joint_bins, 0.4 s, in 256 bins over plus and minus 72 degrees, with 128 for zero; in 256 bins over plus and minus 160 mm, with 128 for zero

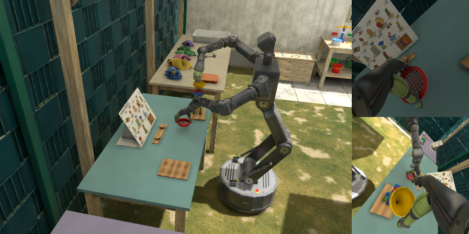R joints 116 32 -117 84 -38 57 123, 506 -80 316, 2 -3 -100, -1 100 -3, 96, tips 15 -18 120, 21 111 121, 4 112 122, -12 112 119, -28 109 98. L joints 69 45 -91 91 40 -54 64, 571 219 81, 0 0 -100, -100 -1 0, 96, tips 14 14 122, 21 -102 125, 4 -101 125, -13 -98 122, -28 -98 105. Torso joints 467. Base. Camera 208 2113 1282, 19 -83 -52, -97 -23 2

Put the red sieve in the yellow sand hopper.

129 141 127 133 129 124 131 255 128 128 128 128 128 128 128 128 128 128 128 128 128 128 128 135 127 128 133 135 124 126 228 128 128 128 128 128 128 128 128 128 128 128 128 128 128 128 129 128 128 128
